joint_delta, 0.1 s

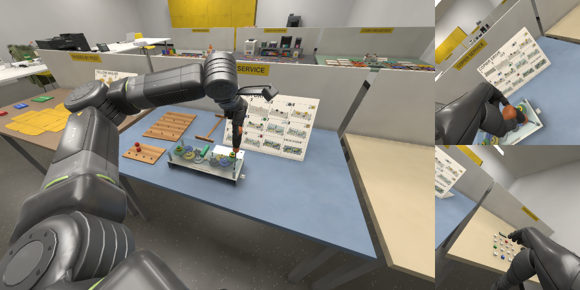R joints -31 64 47 131 58 -53 23, 406 -414 221, 42 2 -91, 91 4 42, 96, tips 15 -12 123, 21 106 124, 4 106 125, -13 107 122, -28 104 102. L joints 109 61 -86 119 70 -90 71, 462 262 290, 0 0 -100, -97 -25 0, 12, tips 17 -26 125, 16 -60 125, 7 -45 62, -11 -43 56, -22 -42 51. Torso joints 288. Base. Head 37 38. Camera 82 48 589, 60 48 -64, 60 -80 -3

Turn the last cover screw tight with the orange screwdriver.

R500501499499500501500500t500500500r500500500 L462560537464611652158488t500490498i501510497m500500500r500500500l500500500 B500500500
